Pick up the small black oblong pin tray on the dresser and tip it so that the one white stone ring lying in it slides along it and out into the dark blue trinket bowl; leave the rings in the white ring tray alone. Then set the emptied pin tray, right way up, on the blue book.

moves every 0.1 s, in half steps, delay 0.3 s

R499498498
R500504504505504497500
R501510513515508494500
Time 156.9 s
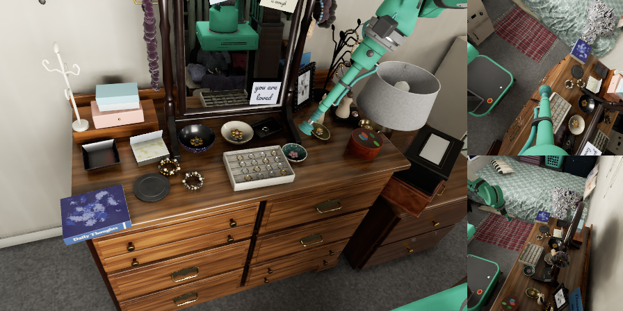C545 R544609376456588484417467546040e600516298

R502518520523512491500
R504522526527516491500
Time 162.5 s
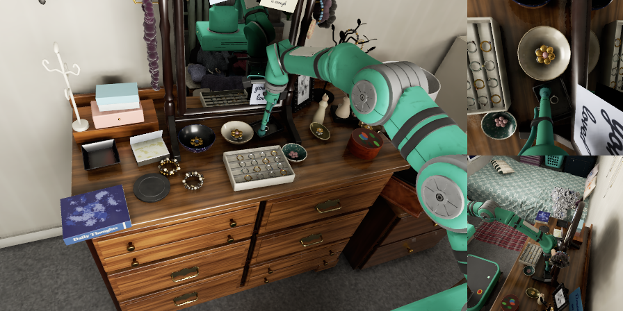C545 R539687461497599509464490593000e572579368

R506472483497512499500
R505472481497516499500
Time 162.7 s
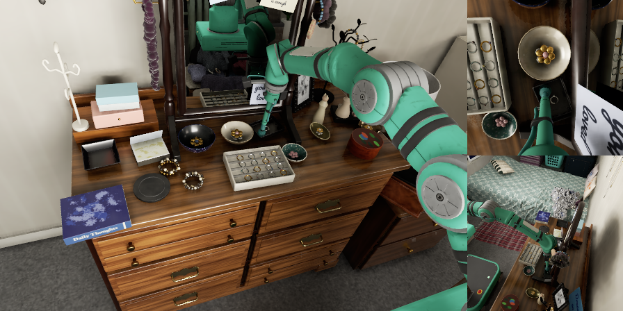C545 R540687460497600509466490593000e573578368

R502466480497518499500
R496460477497524499500
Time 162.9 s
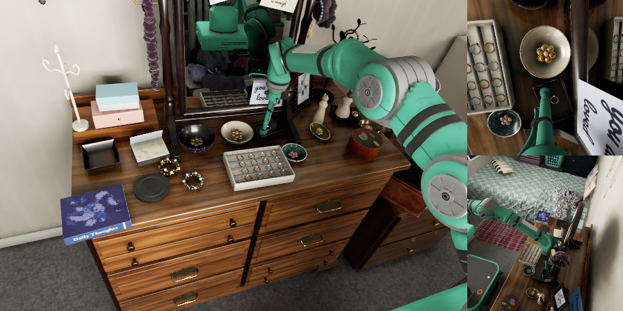C545 R541684459497599510469490595000e573575367

R487460475497528499500
R475460473496532498500
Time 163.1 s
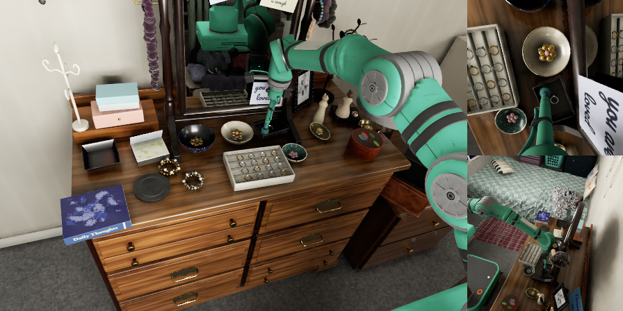C545 R541683457497600509473491596000e574572365

R463466469495534499500
R449472465496534500500
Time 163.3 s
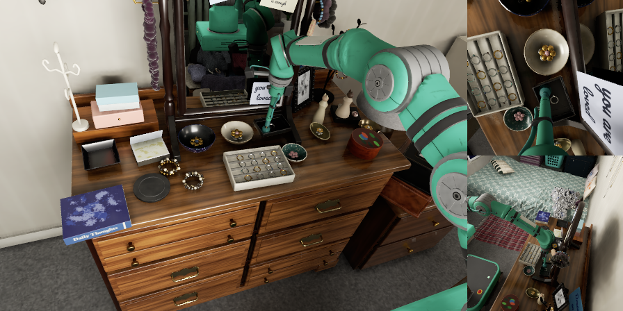C545 R541678454498600508484492598000e574568364

R439480464496534500500
R429484463497534502500
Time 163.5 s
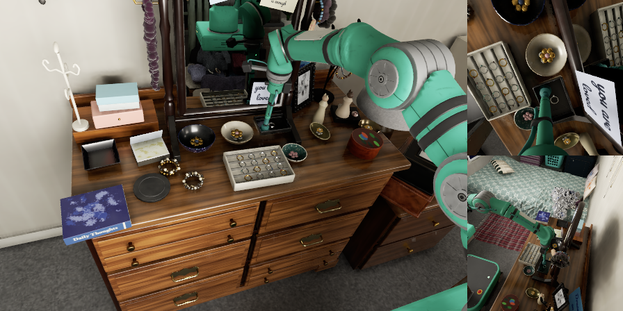C545 R539673452499600507496493600000e572566362

R425486463498534504500
R421486465499534505500
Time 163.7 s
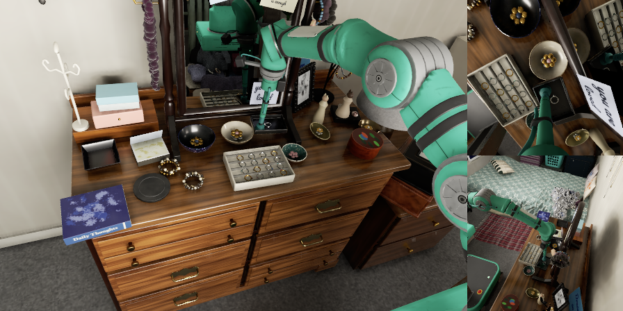C545 R534670448500600505509495599000e570564360

R417486470500534507500
R417486475502534508500
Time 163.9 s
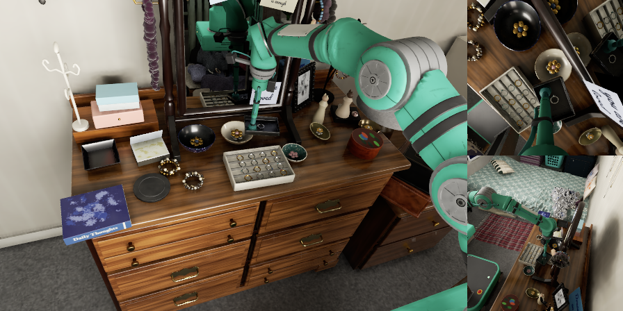C545 R526669444500600504522496598000e566564358

R418484476503534510500
R420482480503534512500
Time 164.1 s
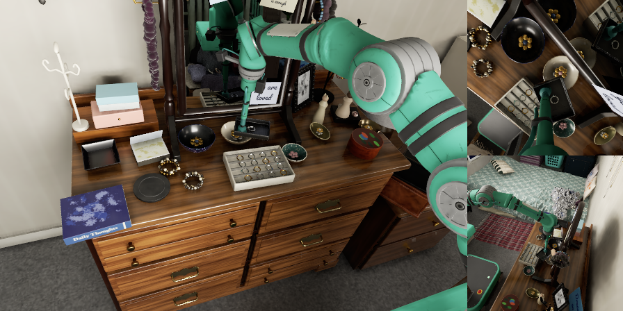C545 R518667440499600503535497594000e563564356

R423482483504532511500
R429484486503528510500
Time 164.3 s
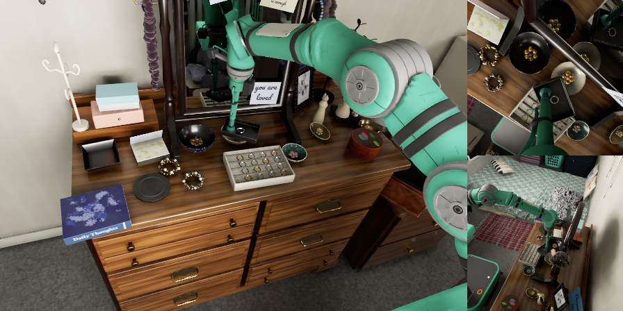C545 R509666437496600504547498588000e559564354

R439486487502524508500
R465492493503514505500
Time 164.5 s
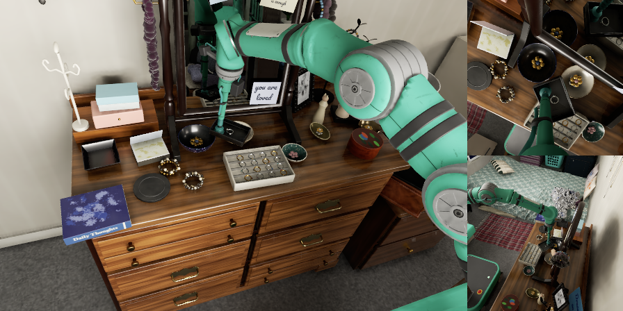C545 R502665435494600506555499583000e557564352

hold
hold
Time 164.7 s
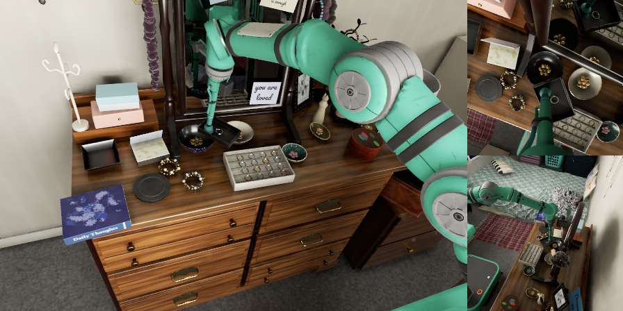C545 R494663433491599508565500576000e554564351

hold
R498502501499500498500
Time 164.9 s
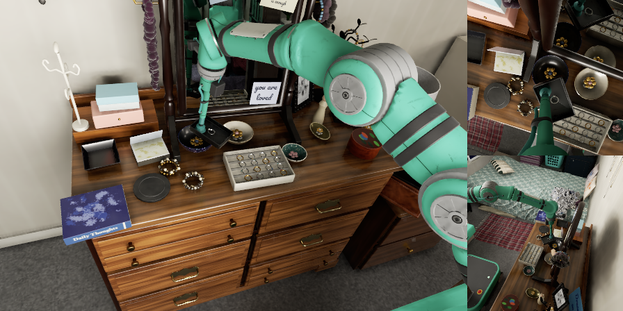C545 R488661432489599510571501570000e552564349

hold
R498498501502500503500
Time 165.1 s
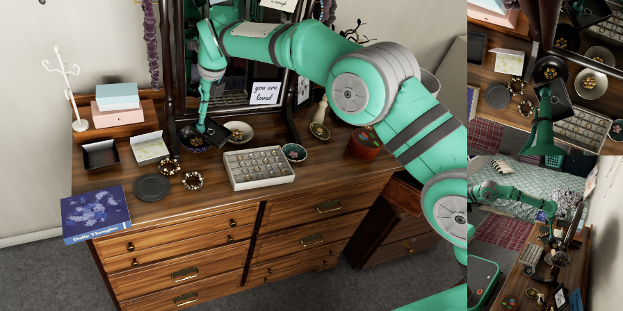C545 R488661432488599511571501570000e553563349

R497494502510500513500
R498492504515500521500
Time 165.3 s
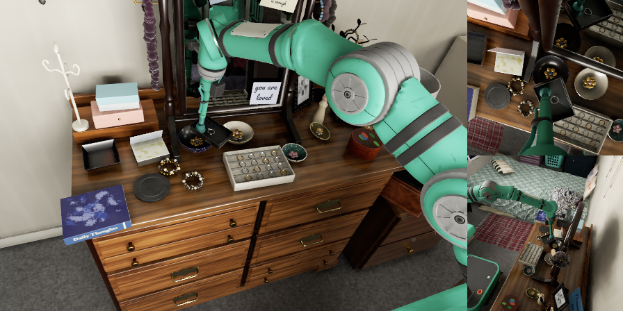C545 R488661432488599510571501570000e552564349

R498492504517500525500
R498490504518500526500
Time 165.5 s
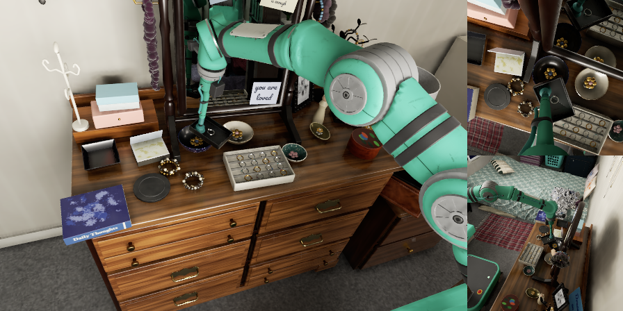C545 R488662432488599510571501570000e553563349

R495490503519500528500
R496490505519500528500
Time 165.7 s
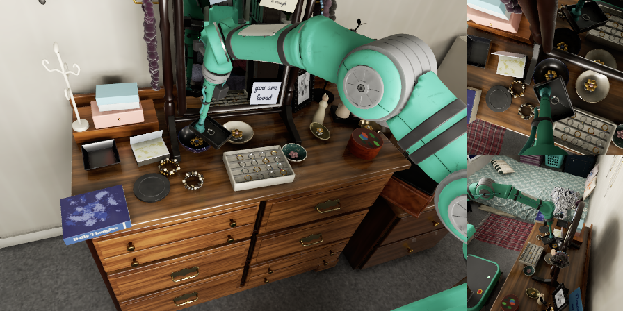C545 R487661433480597516571503570000e556558346

R499492505517500525500
R498492504516500523500
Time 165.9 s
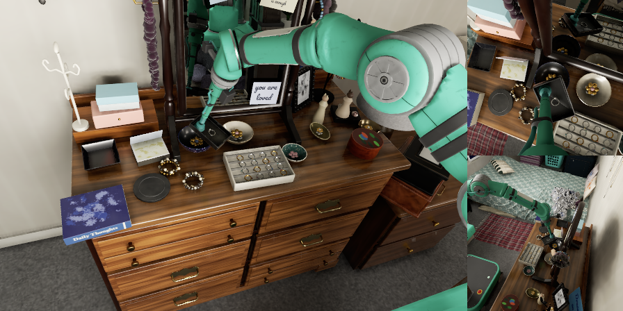C545 R487660433470593523571505570000e561553343

R496494505515500521500
R496494505514500520500
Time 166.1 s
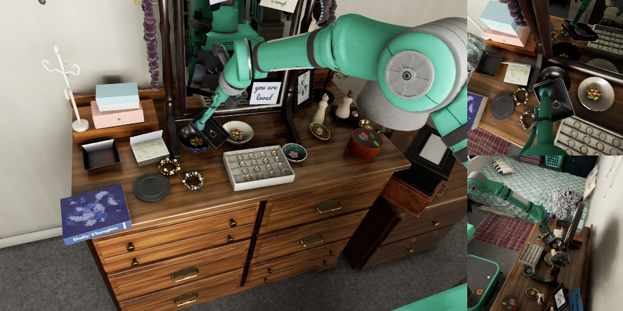C545 R487659433460587529570508571000e565550339

R496494505513500518500
R498494504513500518500
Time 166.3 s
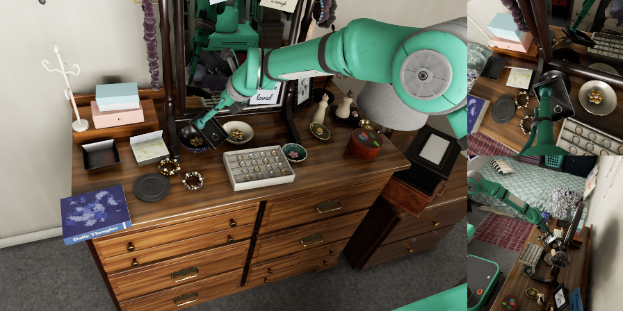C545 R487658434455583533569509571000e568548337

R498496504512500521500
R496494505512500521500
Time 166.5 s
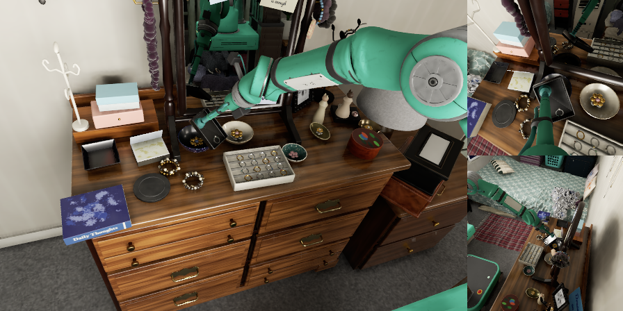C545 R487657434447575539569511572000e570550335

R495494503514500520500
R495494503515500521500
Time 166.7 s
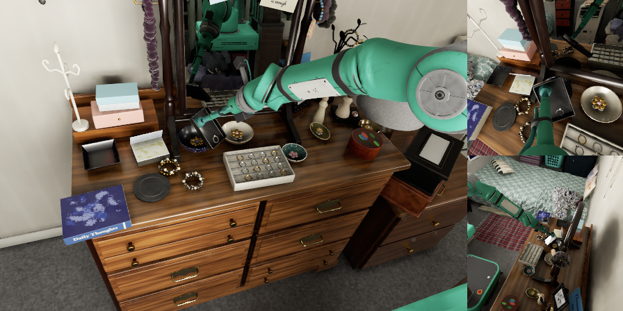C545 R487657435442570542568512572000e573553332

R496494505516500523500
R496492505516500523500
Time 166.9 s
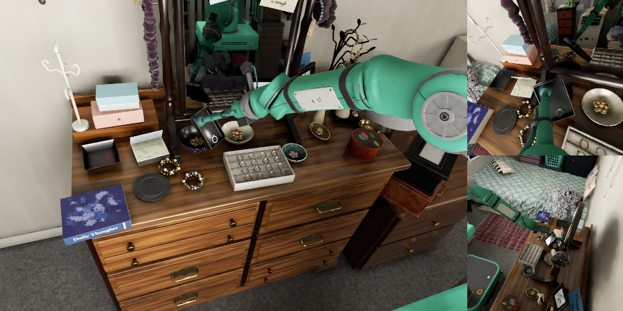C545 R487656435437563545567514573000e576558329

R495494503516500523500
R496494505516500523500
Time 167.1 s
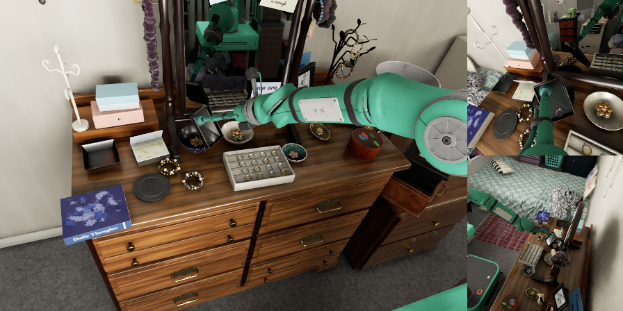C545 R487655435433556548566515574000e579565326

R497494507518500526500
R497492507522500529500
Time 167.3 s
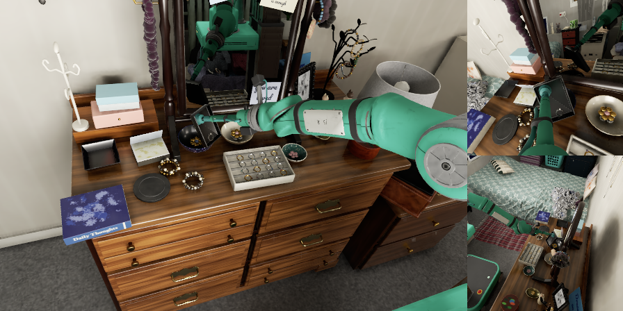C545 R487655436428547551564517575000e581573322

R498492508522500529500
R498490508521502532500e491540528
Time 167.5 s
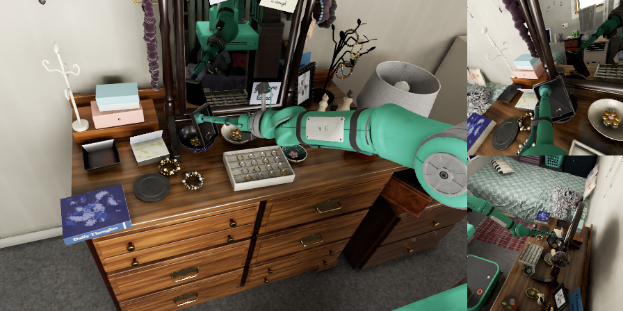C545 R486654436425538554563518576000e582575323

R497490507521502532500e484542533
R496492505522500529500
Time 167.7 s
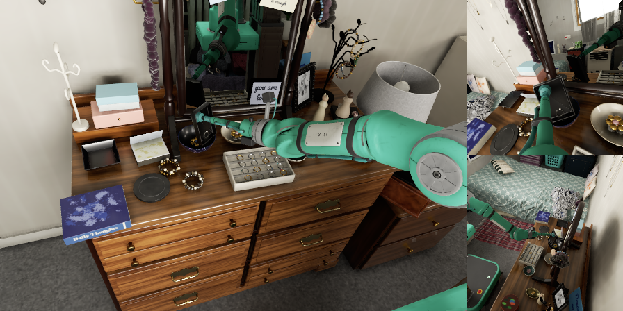C545 R486653436422529555561519577000e581577325

R497492502518500526500e483546531
R497492502516500523500
